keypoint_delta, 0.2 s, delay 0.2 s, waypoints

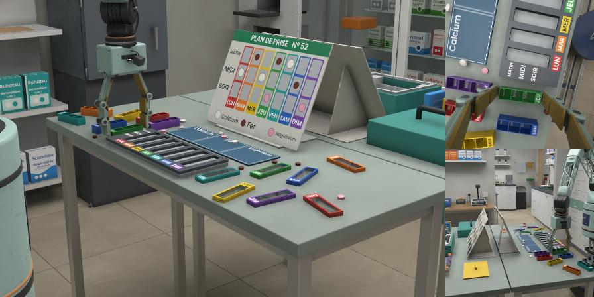R -291 516 1872, 0 100 0, -75 0 -66, 120. Base. Camera 546, 0 30 95, 100 1 0

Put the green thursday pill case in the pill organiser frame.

R500501500481499485518500516 B500499500
